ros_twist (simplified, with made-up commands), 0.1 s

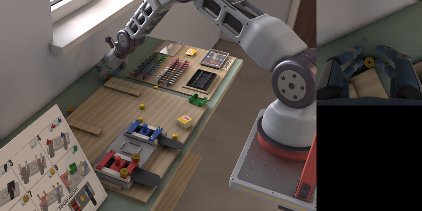R 1000 -320 27, 53 -23 -81, -41 -91 -1, 28, tips 18 -23 146, 18 22 146, -18 21 146, -18 -21 146. Camera 245 1003 899, 30 -77 -56, -91 -40 6

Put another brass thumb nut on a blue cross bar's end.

twist: {linear: {x: 0.000, y: 0.000, z: 0.000}, angular: {x: 0.00, y: 0.00, z: 0.00}}
gripper: {position: 0.018}
thumb: {thumb_x: 0.000, thumb_y: 0.000, thumb_z: 0.000}
index: {index_x: 0.000, index_y: 0.000, index_z: 0.000}
middle: {middle_x: 0.000, middle_y: 0.000, middle_z: 0.000}
ring: {ring_x: 0.000, ring_y: 0.000, ring_z: 0.000}
